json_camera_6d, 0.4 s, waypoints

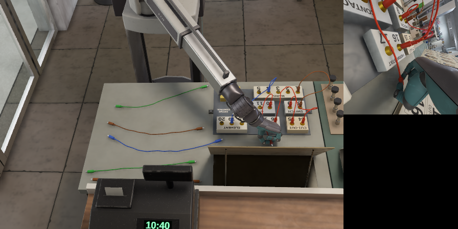R 413 123 1790, 15 90 41, 98 -20 9, 0, tips 18 36 104, 19 57 104, 7 33 79, -8 29 72, -16 31 63. Base. Camera 1484, -9 -64 -76
{"arm": {"position": [0.413, 0.123, 1.790], "rotation": [-0.164, -0.383, 0.909, 0.976, -0.199, 0.092], "gripper": 0.000, "thumb": [0.018, 0.036, 0.104], "index": [0.019, 0.057, 0.104], "middle": [0.007, 0.033, 0.079], "ring": [-0.008, 0.029, 0.072], "little": [-0.016, 0.031, 0.063]}, "base": [0.000, 0.000, 0.000]}

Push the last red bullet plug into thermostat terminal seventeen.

{"arm": {"position": [0.408, 0.083, 1.759], "rotation": [-0.014, -0.501, 0.866, 0.985, -0.156, -0.075], "gripper": 0.000, "thumb": [0.019, 0.046, 0.098], "index": [0.021, 0.047, 0.097], "middle": [0.007, 0.031, 0.073], "ring": [-0.008, 0.028, 0.065], "little": [-0.016, 0.030, 0.059]}, "base": [0.000, 0.000, 0.000]}
